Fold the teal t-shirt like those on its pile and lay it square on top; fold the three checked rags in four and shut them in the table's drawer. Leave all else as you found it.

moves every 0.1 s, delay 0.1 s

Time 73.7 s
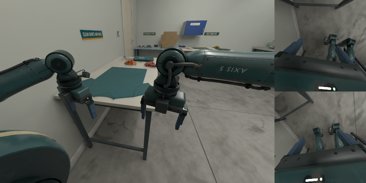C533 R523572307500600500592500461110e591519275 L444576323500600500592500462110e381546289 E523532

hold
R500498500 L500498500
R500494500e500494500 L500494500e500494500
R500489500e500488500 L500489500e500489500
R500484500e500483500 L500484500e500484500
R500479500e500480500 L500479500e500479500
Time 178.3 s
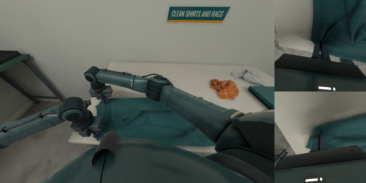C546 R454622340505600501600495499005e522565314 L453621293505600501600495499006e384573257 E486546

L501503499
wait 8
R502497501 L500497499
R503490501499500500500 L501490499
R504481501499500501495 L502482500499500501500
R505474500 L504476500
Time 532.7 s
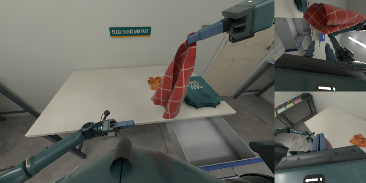C543 R539521324420550534539500592002e622553283 L497607305599487510490404474034e394600244 E493543

R488490497 L490498501485505491497e509509493
R489491497 L491498500486505491500e509508493
R493495498 L494499500491503494500e506506495
hold
hold
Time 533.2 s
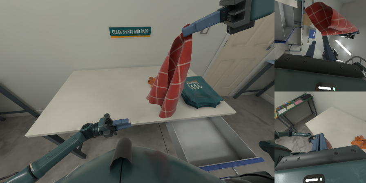C543 R533516323420550534539500592002e619550289 L493606305596474507474403500031e399604241 E493543

hold
hold
hold
hold
hold
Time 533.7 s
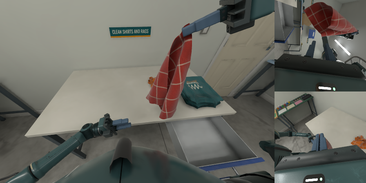C543 R533516323420549534539500592002e618550289 L493606305596474507474403500031e399604241 E493543

R495496499 L496499501494502496500e504503497
R490493497 L493498501487504492500e509507494
R487491497 L492498501485505491500e512510492
R488492497 L493498501485505491500e513510492
R489493497 L494498501485505490500e513509493
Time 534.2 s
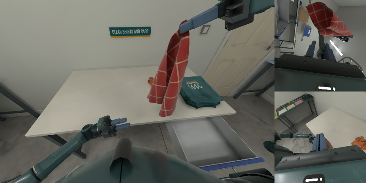C543 R530514322420550534539500592002e616548292 L490605306594467507466407515031e402606239 E493543

R489493497 L495498501485505490500e514509493
R488494497 L497498500485506491500e515510493
R489495497 L498498500485507491500e515509494
R490496498 L499498500487508491500e515508498
R490496498 L499497500488510491500e516507502
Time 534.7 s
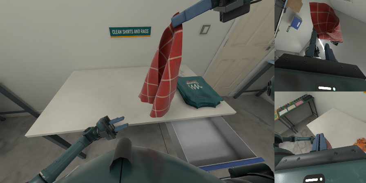C543 R524511320420550534540500592002e612544297 L488604306588453509454423544031e409611235 E493543

R490496498 L499497500489512491500e517507504
R490496498 L499497500489512491500e518507504
R491496498 L500496501489512492500e518507504
R491496497 L500495502489512492500e518506503
R490496498 L500495502489511491500e518506503
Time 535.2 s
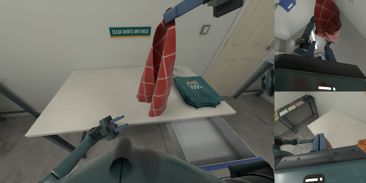C543 R519508319420549534539500592002e608541301 L487603306580440503455442568031e418615237 E493543

R490496498 L500495502488511491500e519505503
R491497498 L501495503488512491500e520505502
R491498498 L501495503489512491500e520505503
R491498498 L502495503489512491500e520504502
R491497498 L502495504489511492500e520503501
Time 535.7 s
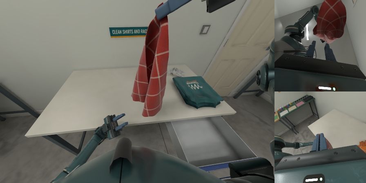C543 R514507318420549534539500592002e604538303 L488600307570428501464466587031e428618238 E493543

R491497498 L503495504489511492500e521503500
R491498498 L504494504489511491500e521503499
R492499499 L504495504489511491500e521502499
R493499499 L504495503490510493500e520501498
R494500499 L504496503492508494500e517501498
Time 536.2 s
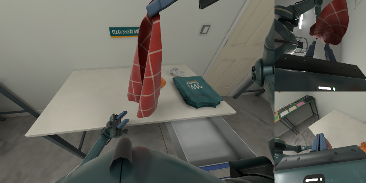C543 R509506317420549534540500592002e600536306 L490597309558418504480490597031e439619238 E493543

R495500499 L503497502494506496500e512501499
L502499501497503498500
hold
hold
R500500500
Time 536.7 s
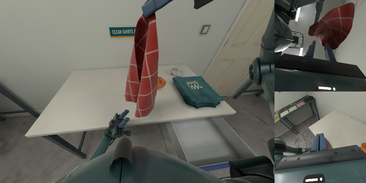C543 R507506317420549534539500592002e599535306 L491596310553415506489500599031e444620238 E493543

hold
hold
hold
hold
hold
